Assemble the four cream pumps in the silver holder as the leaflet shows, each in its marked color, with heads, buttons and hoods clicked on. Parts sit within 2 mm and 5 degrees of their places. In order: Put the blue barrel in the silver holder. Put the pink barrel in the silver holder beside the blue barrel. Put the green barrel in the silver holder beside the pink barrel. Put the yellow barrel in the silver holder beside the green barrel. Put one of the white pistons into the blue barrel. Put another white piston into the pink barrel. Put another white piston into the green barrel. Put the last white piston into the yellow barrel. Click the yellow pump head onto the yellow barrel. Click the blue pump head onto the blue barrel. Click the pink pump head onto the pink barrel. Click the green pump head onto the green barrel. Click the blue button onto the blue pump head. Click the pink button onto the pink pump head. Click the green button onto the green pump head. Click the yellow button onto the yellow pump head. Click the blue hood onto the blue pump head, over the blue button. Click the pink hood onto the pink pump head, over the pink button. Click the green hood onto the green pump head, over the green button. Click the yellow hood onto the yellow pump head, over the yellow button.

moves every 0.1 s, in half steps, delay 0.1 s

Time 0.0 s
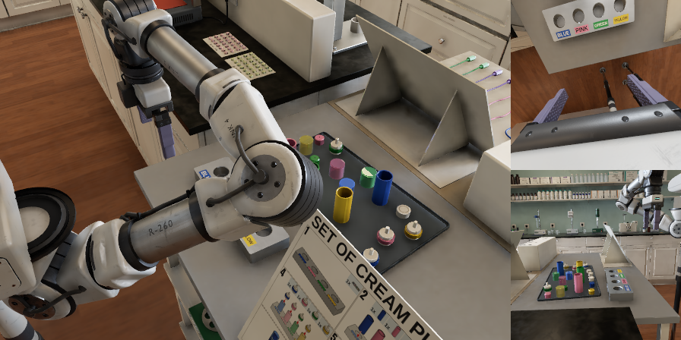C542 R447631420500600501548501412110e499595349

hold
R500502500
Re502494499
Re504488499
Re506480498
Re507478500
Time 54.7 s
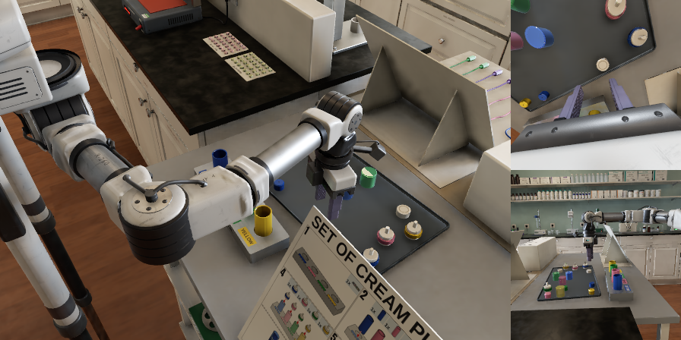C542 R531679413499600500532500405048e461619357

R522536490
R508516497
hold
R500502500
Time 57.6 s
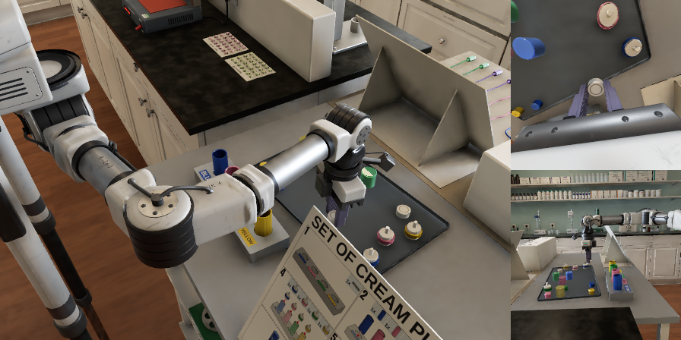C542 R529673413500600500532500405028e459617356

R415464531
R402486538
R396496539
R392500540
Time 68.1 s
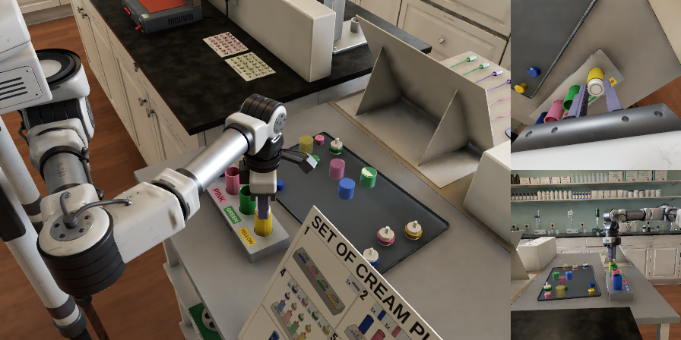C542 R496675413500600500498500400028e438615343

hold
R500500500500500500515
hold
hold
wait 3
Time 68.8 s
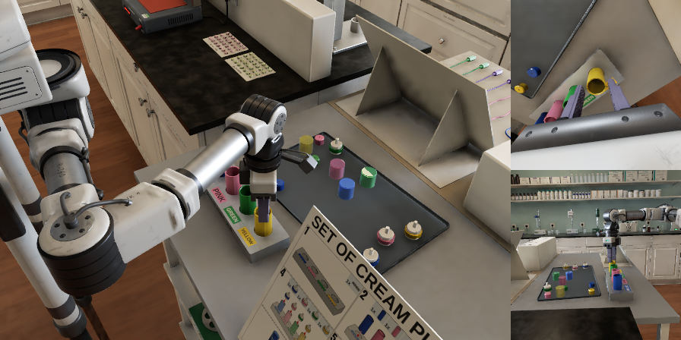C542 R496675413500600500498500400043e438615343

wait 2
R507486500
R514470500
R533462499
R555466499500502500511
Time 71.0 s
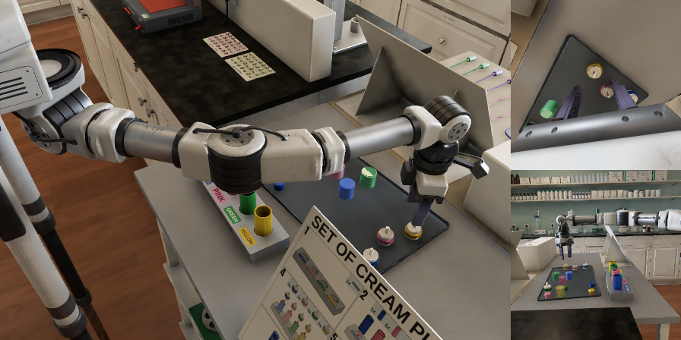C542 R575681413499600500490500401054e487622393

R508518497
R503506498
R501502502499500498500
R501500502
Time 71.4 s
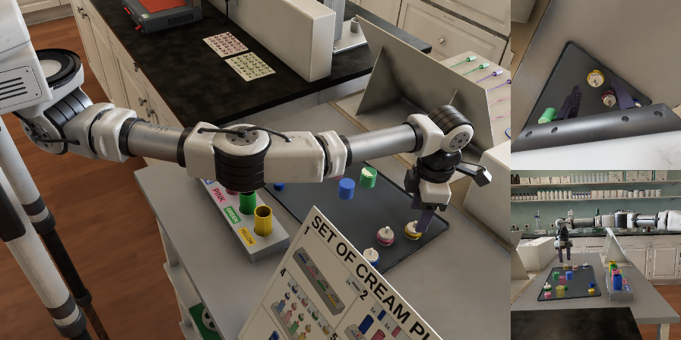C542 R576683413500600500489500401054e487623394

hold
hold
hold
R499522498
R499542498
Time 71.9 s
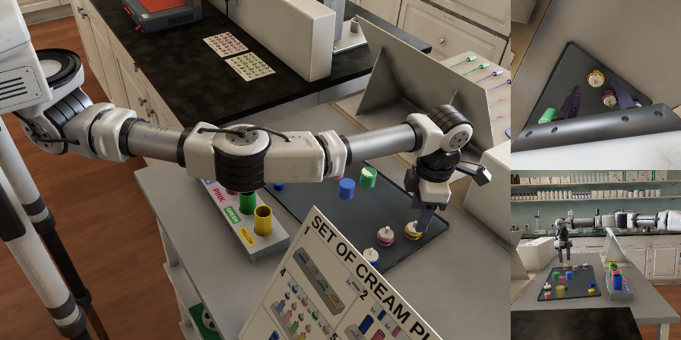C542 R576684413500600500489500401054e487623394

R499550498
R500538500500500500471
R500524500
R500516500
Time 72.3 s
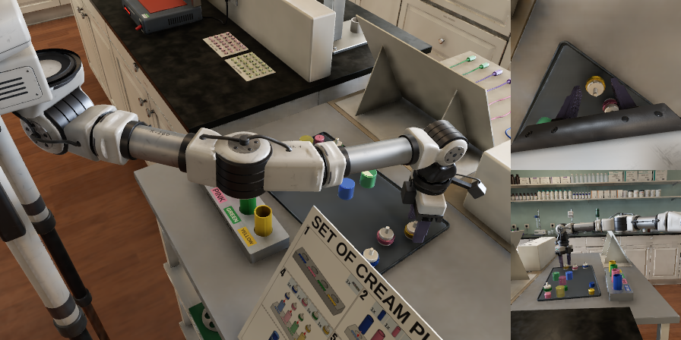C542 R576692412500600500489500401054e487627394

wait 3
R500500500500500500490
R500500500500500500490
hold
hold
R500484500
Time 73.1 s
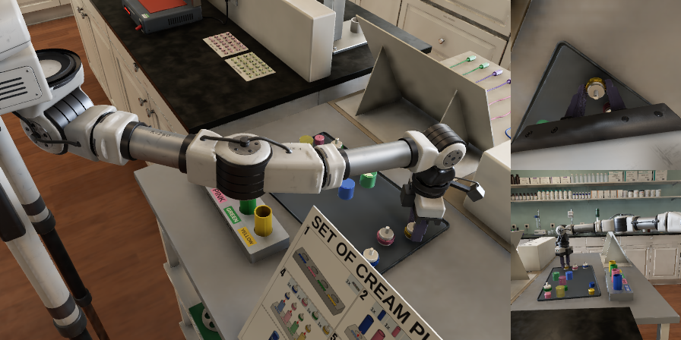C542 R576693412500600500489500401034e488628394

R498466501
R494444502
R487438502
R478438500
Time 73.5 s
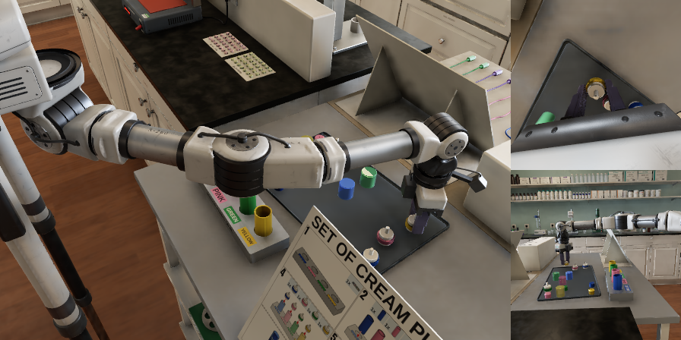C542 R575684413500600500489500401034e487623392

R470450501
R470466501
R474480501
R484490501
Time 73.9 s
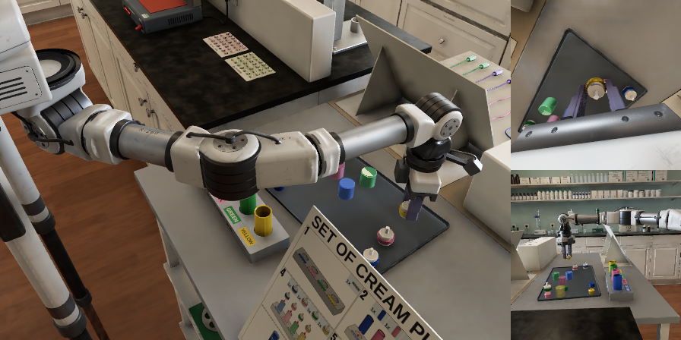C542 R569676413500600500489500401034e483618385

hold
hold
hold
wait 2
B500505500
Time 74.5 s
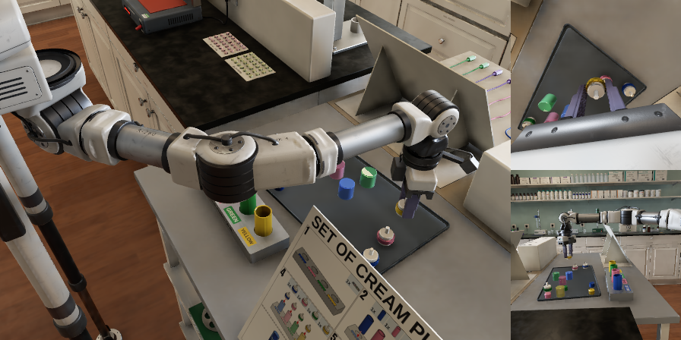C542 R568676413500600500489500401034e483618384

B500514500
B500524500
B500531500
B501536500
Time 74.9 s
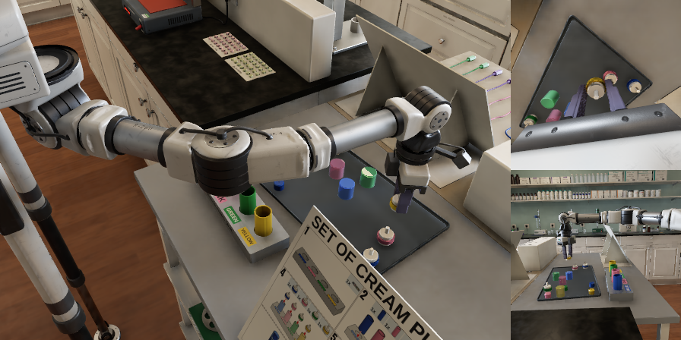C542 R564676422500600500489500401034e479618391

B501538500
B500536500
B500531500
B500522500
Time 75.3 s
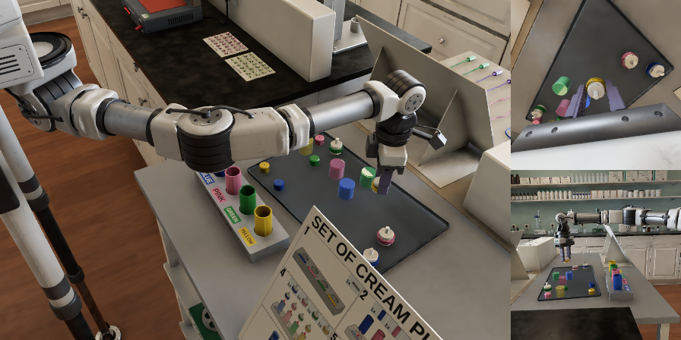C542 R558676433500600500489500401034e472618404

B500512500
hold
hold
hold
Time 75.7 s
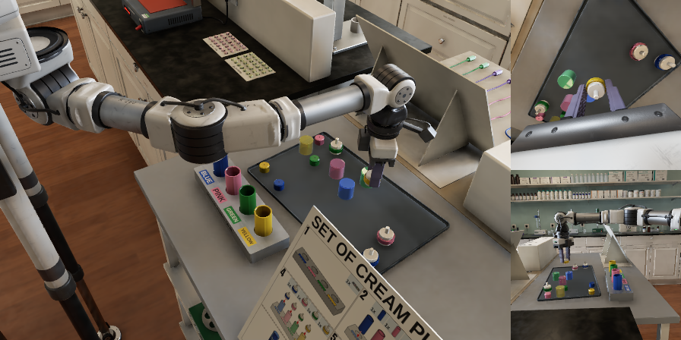C542 R556676435500600500489500401034e471618406

hold
hold
hold
hold
R491486497
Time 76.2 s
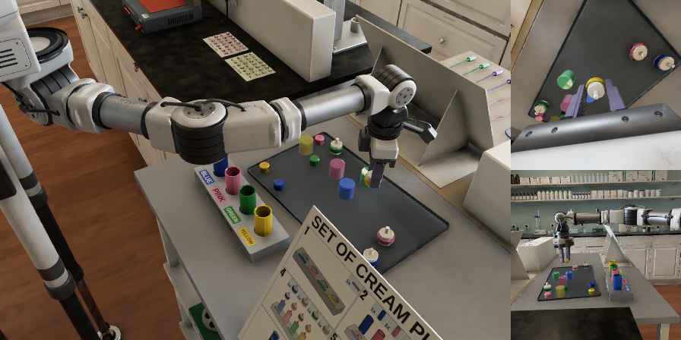C542 R556676435500600500489500401034e471618406

R478470493
R457456483
R438458477
R415472468
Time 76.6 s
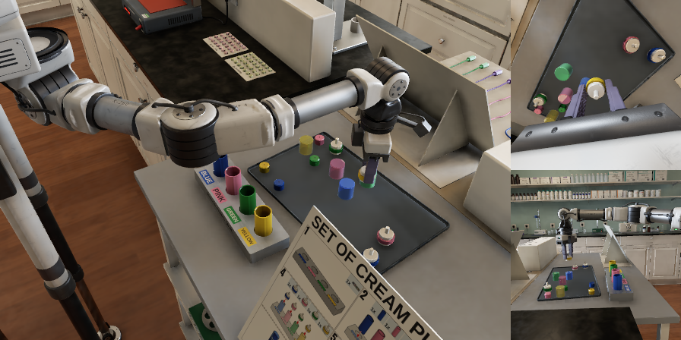C542 R547668432501600500489500401034e465614398

R400488464
R394498461
R394500461
R394500461
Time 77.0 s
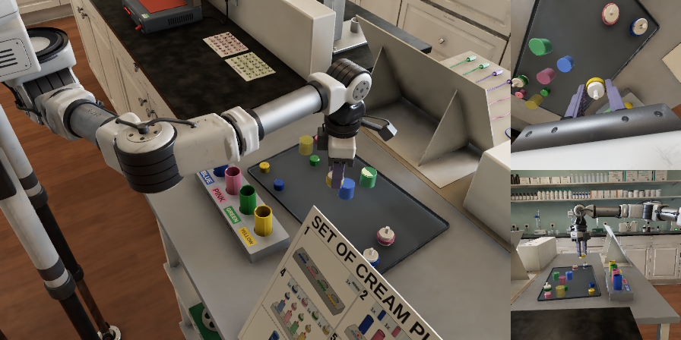C542 R529667425501600500489500401034e450612381

R392500462
R392500462
R396500462
R410500467
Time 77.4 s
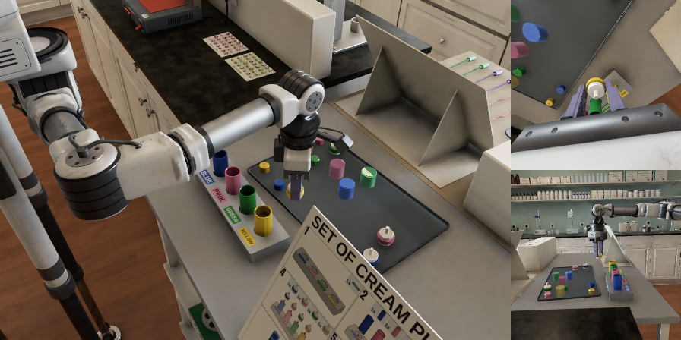C542 R508667417501600500489500401034e431611368

R426500473
R449502482
R469506490
R485506496
